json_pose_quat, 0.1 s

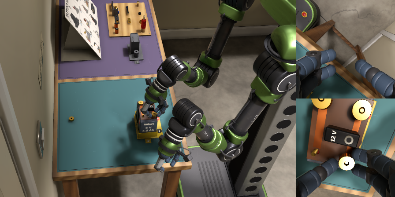R 440 80 129, -1 -1 -100, -94 -35 1, 17, tips 0 -18 144, 12 16 146, -12 15 146. L 440 349 173, 0 0 -100, 77 64 0, 25, tips 0 21 145, 12 -21 147, -12 -20 147. Base. Camera 677 1079 1365, -14 -65 -75, -99 14 6
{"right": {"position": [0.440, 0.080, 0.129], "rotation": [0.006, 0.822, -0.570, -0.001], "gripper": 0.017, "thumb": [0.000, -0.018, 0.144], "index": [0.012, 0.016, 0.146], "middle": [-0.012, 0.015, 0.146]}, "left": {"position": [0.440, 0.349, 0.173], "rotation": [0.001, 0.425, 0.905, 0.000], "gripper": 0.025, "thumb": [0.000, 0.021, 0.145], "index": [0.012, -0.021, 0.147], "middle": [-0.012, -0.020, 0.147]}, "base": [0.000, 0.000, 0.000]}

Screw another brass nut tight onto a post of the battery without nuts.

{"right": {"position": [0.441, 0.079, 0.129], "rotation": [0.003, 0.791, -0.612, 0.001], "gripper": 0.000, "thumb": [0.000, 0.005, 0.133], "index": [0.012, -0.002, 0.138], "middle": [-0.012, -0.002, 0.138]}, "left": {"thumb": [0.000, 0.021, 0.146], "index": [0.012, -0.020, 0.147]}}
